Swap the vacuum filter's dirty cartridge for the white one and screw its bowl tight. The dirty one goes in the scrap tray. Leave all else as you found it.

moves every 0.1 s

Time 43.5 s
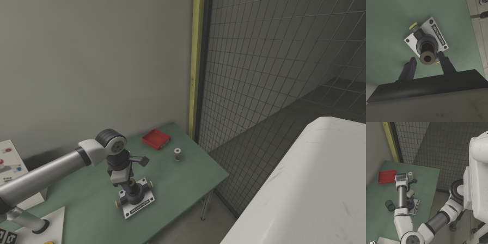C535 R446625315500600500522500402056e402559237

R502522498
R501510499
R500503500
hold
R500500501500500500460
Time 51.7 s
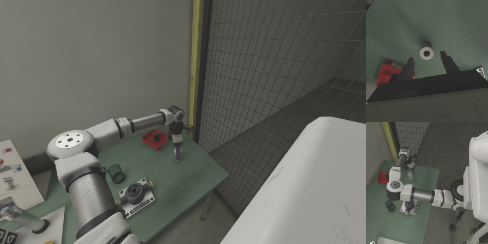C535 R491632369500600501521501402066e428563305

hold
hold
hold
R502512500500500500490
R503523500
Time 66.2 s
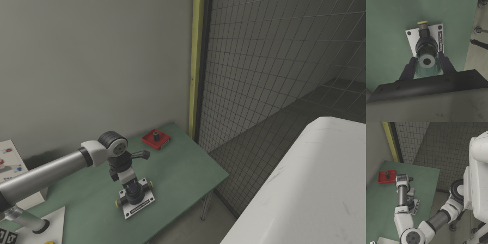C535 R446626315500600500561500421056e403554238

R500502500500545500500
R500502500500555499500
R500502500500556499500
R500502500500556499500
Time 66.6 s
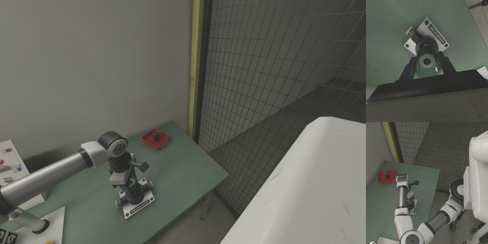C535 R446626315499600500494500400056e401559238

R500502500500556499500e495520499
R500502500500556499500
R500502500500556499500
R500502500500556499500
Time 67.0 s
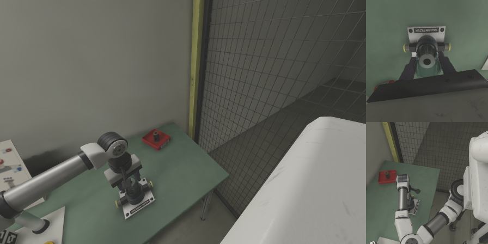C535 R446626315499600500423500436056e400566238

R500502500500556499500
R500502501499556499500
R500502501499557499500e498517504
R500502501499557499500
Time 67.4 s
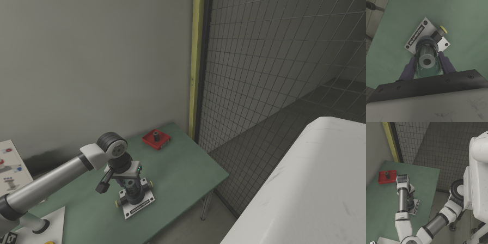C535 R446626315499600500401499512056e399571238

R500502501499556499500
R500502501499556499500
R501502501499556499500
R501502501499556499500
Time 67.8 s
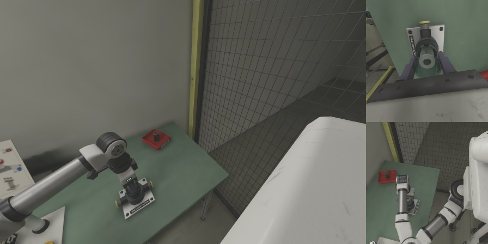C535 R446626315500600501441499581055e399576238

R501501501499556499500
R501501501499556500500
R501501501499556500500
R501501501499556500500e500499503
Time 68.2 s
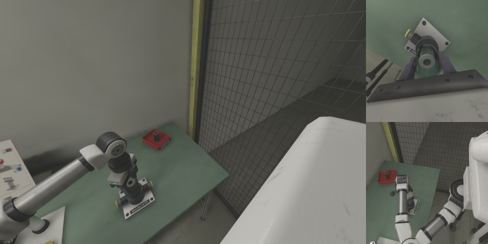C535 R446626315500600501518499598055e399580239

R501501501499556500500e500491501
R501501501499556500500
R501501501499556500500
R502501501499556500500
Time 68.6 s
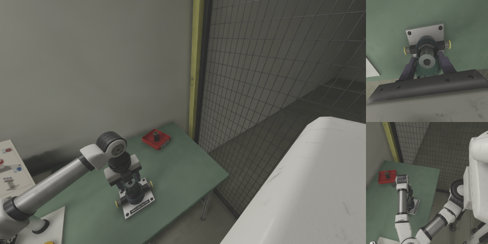C535 R446626315500600500584500554055e399579239

R502501500500557500500
R501501500500557500500
R501501500500552500511
R501501500500533500500
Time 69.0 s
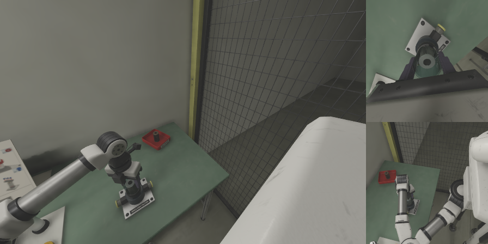C535 R446626315500600500597500478055e399582240

R501501500500513500500
hold
R500500500500497500500
R500500500500477500500
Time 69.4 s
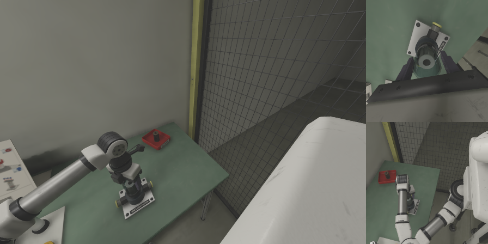C535 R446626315500600500595500468066e399583240

R499500499500456500500
R499500499500446500500
R500500500500445500500e500492498
R500500500499444500500
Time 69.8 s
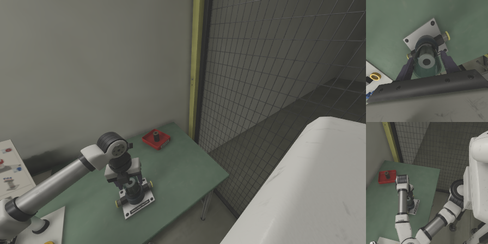C535 R446626315500600500592500538066e399579239

R500500500499444500500
R500500500500444500500
R500499500500444500500e501493499
R500499500500444500500
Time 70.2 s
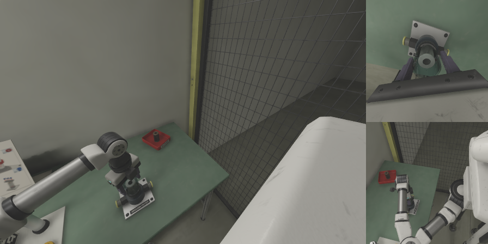C535 R446626315500600500534500594066e399575239

R500500500500444501500
R500500499500444501500
R500500500500444500500
R500500500500444500500
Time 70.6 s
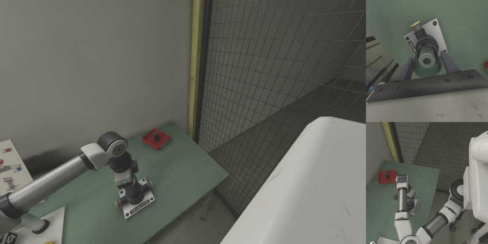C535 R446626315500600500454500589066e399570238

R500500500500444500500e501490497
R500500500500444500500
R500500500500444500500
R500500500500444501500
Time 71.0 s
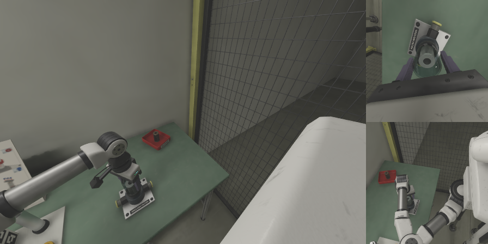C535 R446626315500600500404500527066e400565238

R500499500500444501500
R500499500500444500500e503488499
R500500500500444500500
R500500500500444500500
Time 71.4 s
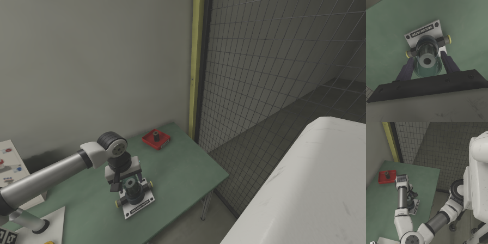C535 R446626315500600500415500447066e402559237

R500500500500448501500
R500500500500467501500
R500500500500488500500
hold
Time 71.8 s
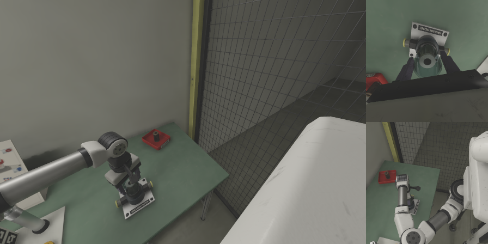C535 R446626315500600500451500413066e403554237

R500500500500500500460
R500500500500500500460
R500500500500500500460
R500500500500500500460
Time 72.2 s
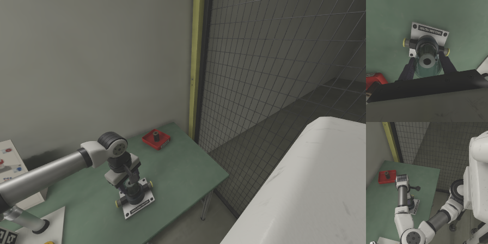C535 R446626315500600500451500413057e403554237

R500500500500501500490
R500500500500501500490
R500500500500504500490
R500500501500523500500
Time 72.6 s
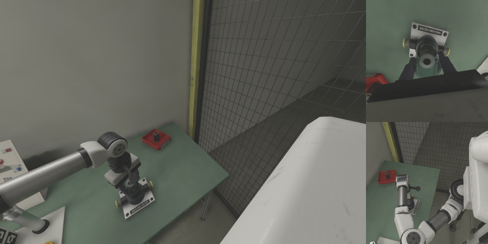C535 R446626315500600500449500414057e403554237

R500500501500543500500
R500500501500554499500
R500500501500556499500e495519501
R501500501500556499500
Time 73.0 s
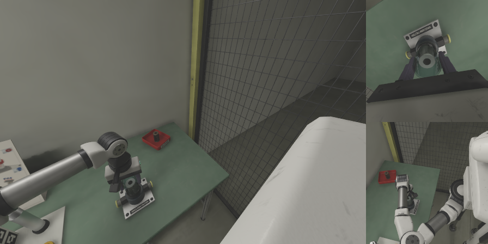C535 R446626315500600500405500468057e401560237

R501500501500556499500
R501500501500557499500
R501500501500557499500
R501500501500556499500
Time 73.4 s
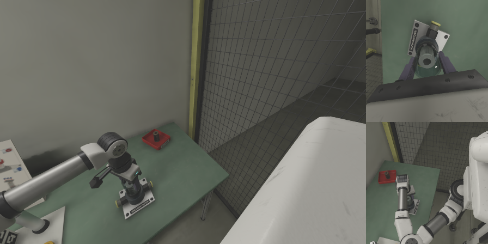C535 R446626315499600500412499548057e400566238

R501500501499556499500
R501500501499556499500e497517503
R501500500499557499500
R501500500499557499500
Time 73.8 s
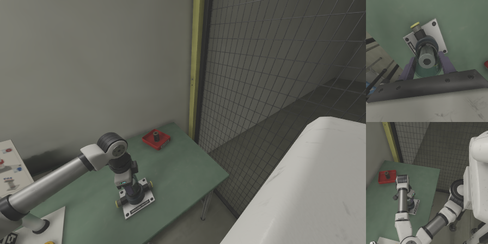C535 R446626315499600501476499597057e399573238

R501500500499556499500
R501500500499556499500
R501500500499556500500
R501500500499556500500
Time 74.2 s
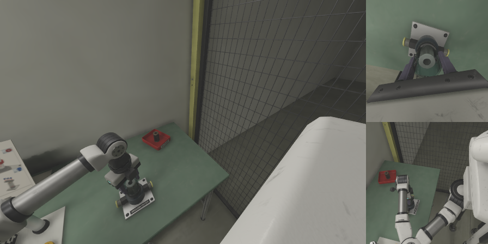C535 R446626315500600501555499584057e399577238

R501500500499556500500
R501500500499557500500
R501500500499557500500e500509505
R501500500499556500500
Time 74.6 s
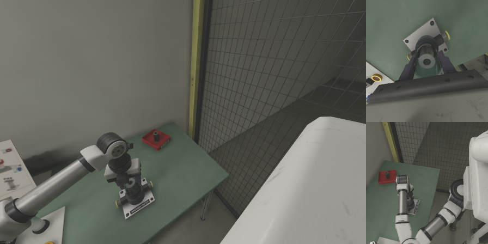C535 R446626315500600501599500516057e399581239

R501500500499552501510
R501500500499533501500
R500500500499513500500
hold
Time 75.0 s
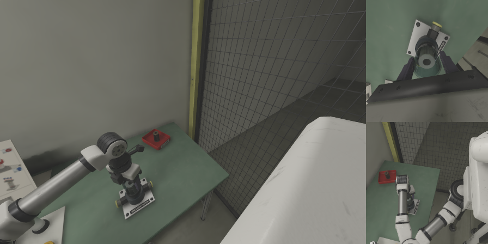C535 R446626315501600500594500467067e399583240

R500500500
hold
hold
R500500500500477501500
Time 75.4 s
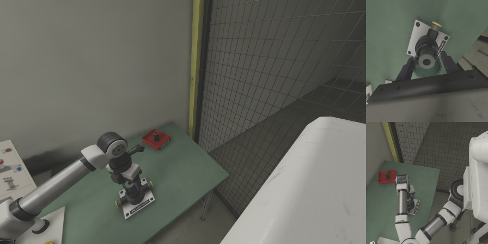C535 R446626315500600500594500467067e399583240

R500500500500454501500e500495500
R500499500500445500500
R500500500500444500500
R500500500500444500500
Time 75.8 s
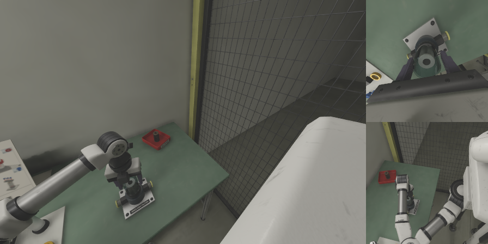C535 R446626315500600500592500538067e399580240

R500500500500444500500
R500500500500444500500
R500500500500444500500e500492497
R500500500500444500500
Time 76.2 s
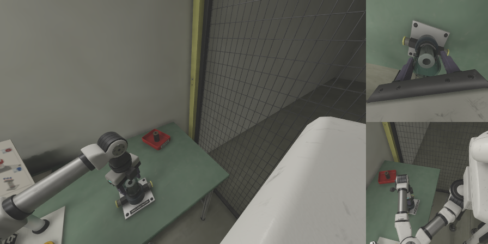C535 R446626315500600500534500594067e399576239

R500500500500444500500
R500500500500444500500
R500500500500444500500
R500500500500444500500e501492498
